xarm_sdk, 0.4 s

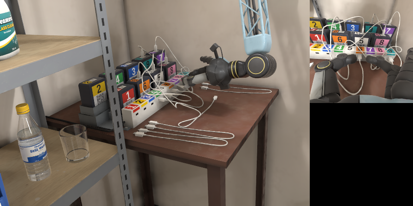R 615 -277 105, 96 -13 -23, -13 -99 3, 23, tips 0 -24 158, 30 125 156, 0 22 160, -30 125 156. Base. Camera 191 822 484, 43 -82 -37, -90 -43 -9
arm.set_servo_cartesian([614.6, -277.1, 104.9, 171.9, -76.6, 0.4])
arm.set_gripper_position(129)
arm.move_thumb(0.0, -24.2, 158.0)
arm.move_index(30.3, 125.1, 156.4)
arm.move_middle(0.0, 22.2, 159.9)
arm.move_ring(-30.3, 125.4, 156.3)
base.move(0.0, 0.0, 0.0)

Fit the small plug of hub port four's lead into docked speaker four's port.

arm.set_servo_cartesian([603.7, -277.6, 106.5, 188.5, -74.4, -18.2])
arm.set_gripper_position(95)
arm.move_thumb(0.0, -21.2, 158.0)
arm.move_index(30.3, 125.2, 156.3)
arm.move_middle(0.0, 18.2, 160.0)
arm.move_ring(-30.3, 125.5, 156.6)
